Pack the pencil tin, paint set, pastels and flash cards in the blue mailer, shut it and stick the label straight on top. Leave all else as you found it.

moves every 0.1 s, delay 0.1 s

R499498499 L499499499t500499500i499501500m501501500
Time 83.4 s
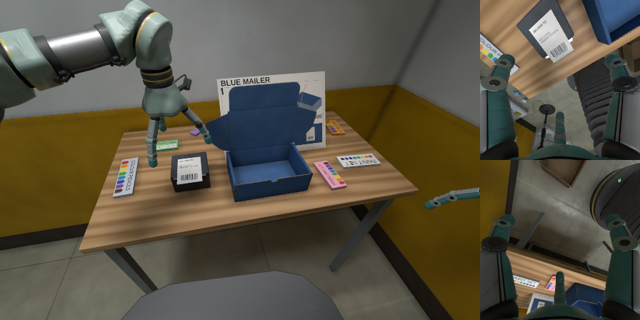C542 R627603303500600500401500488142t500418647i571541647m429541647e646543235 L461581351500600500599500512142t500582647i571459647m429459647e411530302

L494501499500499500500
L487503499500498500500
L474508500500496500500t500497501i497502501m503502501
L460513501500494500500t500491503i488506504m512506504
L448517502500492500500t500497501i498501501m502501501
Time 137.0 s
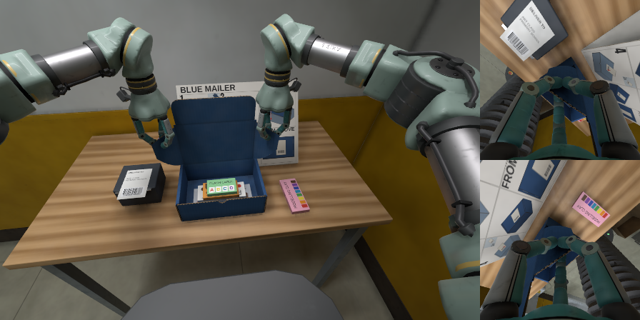C542 R524588369500600500519500402007t500487645i507501645m490508645e577537322 L449588360500600500494500600005t500513644i507500645m491492645e408536302

R491499488500526500500t500518489i474490480m522486483 L512498491500473500500t500487493i479507486m517512488
R490498489500526500500t500521487i470487474m526483478 L513498492500474500500t500478487i469513475m526517479
R488498489500527500500t500512493i477492483m518488486 L514498493500474500500t500483490i474510479m523515482
R486499488501527500500 L516499492501474500500t500492495i481506487m515511489
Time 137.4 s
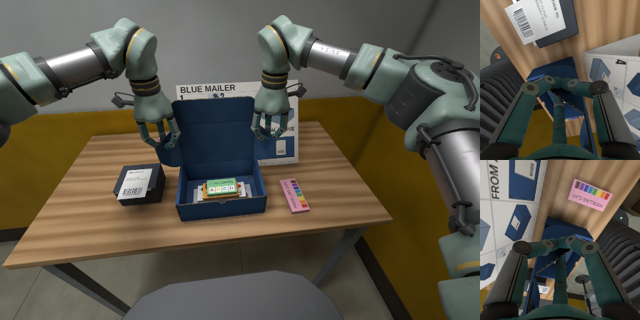C542 R522588366499600500491500400000t500492642i506499644m493506644e577539323 L452588357501600500466500594000t500509642i506501644m493494644e407538302

R484500487503526499500t500516489i471488476m523485480 L518500491503474501500e507510506
R483501484506524499500t500517489 L521501488506476502500t500484490i471511476m523516480
R482503480509521499500 L523503486509478503500i471511476
R482507475514516499500 L523507481514483504500
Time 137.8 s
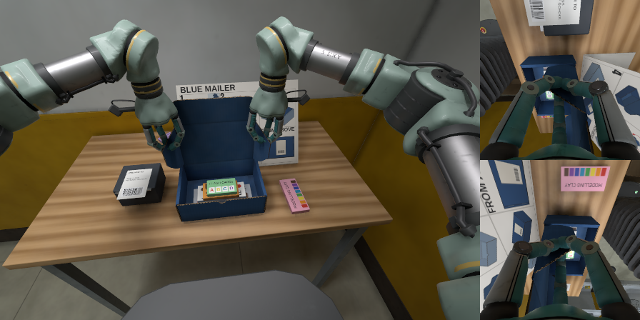C542 R519588364496600502461501408000t500492642i507499644m493505643e579542323 L455588355503600503439500580000t500509642i506501644m494494643e406541302

R483511471519511499500i470488476 L523511477518489506500t500483490
R485514469523504497500 L521514473521496509500i470512476
R488516467525498496500 L519516471523502511500
R491518468525492493500 L516518471523508513500
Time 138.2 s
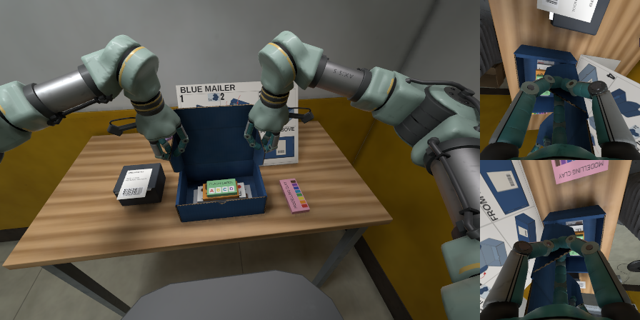C542 R517591358491598520443511418000t500492642i507499644m493505643e587549321 L458591350504598521425489565000t500508642i507501644m494495643e399548299

R494519470525488490500t500517490 L514519472522512516500
R496520473525486487500 L511520475521514519500
R497520476524486485500e492487503 L509520477520514520500
R497521478521488485500t500517489e485481506 L508521480517512521500e516484510
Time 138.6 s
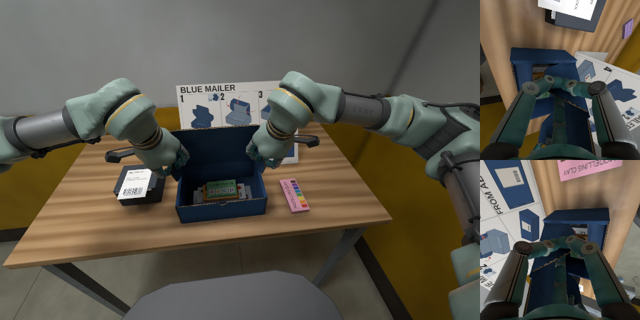C542 R518596351486589544446530421000t500492642i506499644m493505643e595554318 L459596344503589545428470563000t500508642i506501644m493495643e392553295

R501517486517492487500e486478505 L503517486514508517500t500482489e515478509
R501510491511495492500t500518489e491484503 L501510491509505511500e511481507
Re493490502 Le507489505
R500502497503498497500
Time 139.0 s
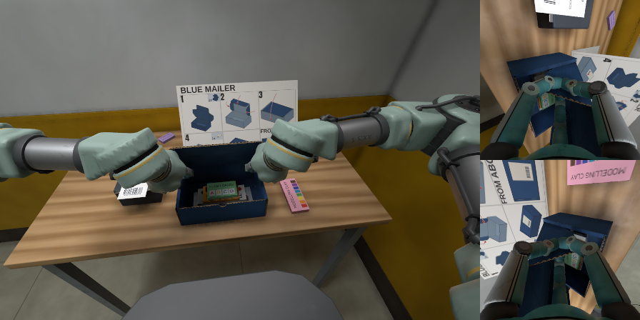C542 R518601347491580559459551425000t500492643i505500644m492503643e592550320 L461601339494580560441449563000t500509643i505501644m493496643e395549297

hold
L500500499500501501500
hold
hold
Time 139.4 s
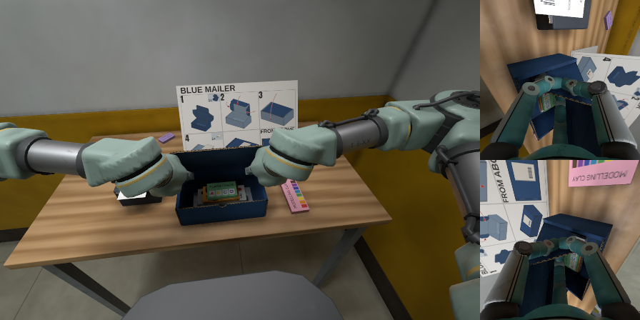C542 R518602346492579561461554426000t500492643i505500644m492503643e592548320 L461602339493579561443446562000t500509643i505501644m492497643e396548297

Rt500514492i478490483m519490486 Lt500484490i473512478m522511482
Rt500505497i492496495m507496496 Lt500487493i477509483m519509487
Rt500499500i501500500m499500500 Lt500489494i480508486m516508489
Rt500498500i502501500m499501500 Lt500491496i482507488m514507491
Rt500497500i502502500m498502500 Lt500492496i483506489m512506492
R499499499i501501499 Lt500493496i484505490m511505493
Rt500498500 Lt500494497i485505491m511504494
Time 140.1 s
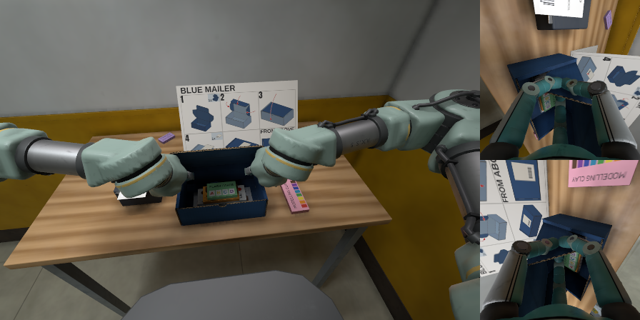C542 R518602346492579561461554425006t500489643i509501645m489505644e591548320 L461602339493579561444446562000t500509644i505501645m492496644e395548297

Rm500500499 Li486504492m510504494
Rt500498500i501501500m499500500
R500498498t500498500i501502500 Li487504492
R501497495499500500500t500496501i505504501m498502501 Lt500495498m509504495
R503495486496500499500t500492502i509508502m496503502
R507491477494499498500t500490502i510509501m494505502 Li487504493
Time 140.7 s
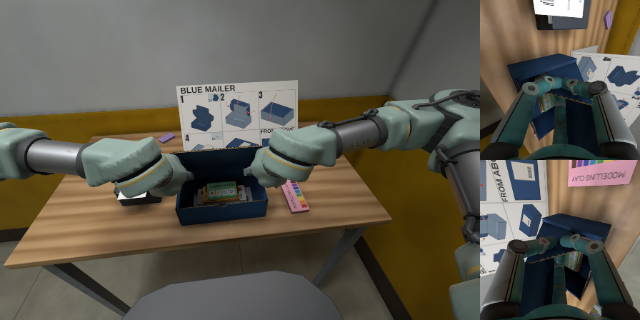C542 R518602345492579561461554425012t500484644i512504645m488506644e591548320 L461602339493579561444446563001t500510644i506501645m491496644e396548297

R516489472491498497500t500495502i506506501m494504502
R526488473489496496500t500496502i505504501m494504502
R542488484487495495500
R553488498485493494500t500496500i504503500m495504500 Lm509503495
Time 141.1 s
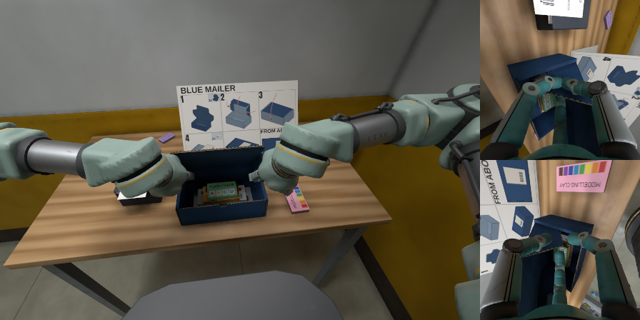C542 R523599337493584553465548419030t500476647i520512646m481511646e595545318 L461602339493579561444446563001t500510644i506501645m491496644e396548297

R552485517483491493500i503502500m496503500
R542479532482490493500t500497500i503502500 Lm510504495
R523472545481489494500t500496500i504502500m496502500
R504468552480488494500t500496500i504502500m496502500
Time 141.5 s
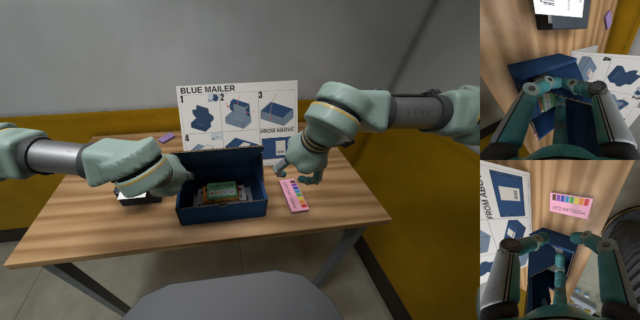C542 R539594344496594534477532408040t500472647i524514646m476514647e609542309 L460602339493579561444446563001t500510644i506501645m491496644e395548297

R482470552480487494500t500495500i504502500m495502500 Lt500494497
R464475547482486495500i503502500m496502500
R448484536485485495500t500496500i504502500m496502500
R437492527488485496500t500496500i504502500m497502500
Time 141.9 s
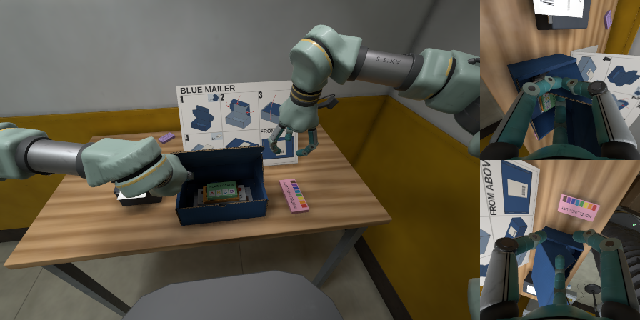C542 R533587357498599515490515402050t500467647i528516646m471516647e599536314 L461602339493579561444446563001t500510644i506501645m491496644e395548297

R430499518490485497500m497502500
R429503513491486498500t500497500i503502500
R434507504493488499500m498501500
R443510496495491499500
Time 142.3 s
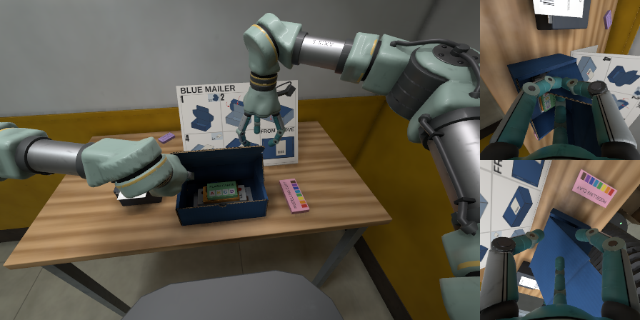C542 R513587363500600503506503400058t500463647i532518647m468518647e575532322 L461602338493579561444446563001t500510644i506500645m491496644e396548297

R455511488 L500500499
R466511484499497500500 Lt500496498i490503494m507503496
R478508486 Lt500499500i496501499m503501499
R487505490 Lt500501500i501500500m499500500
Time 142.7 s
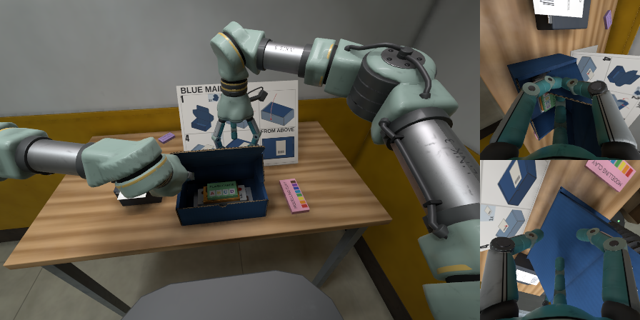C542 R499590360501600500513499401060t500462647i533519647m467519647e560534324 L461602338493579561444446563001t500510644i506500645m491496644e396548297

Lt500502500i502499500m498499500
Lt500503500i502498499m498498500
Li502498500m498498500
Lt500501500i502499500
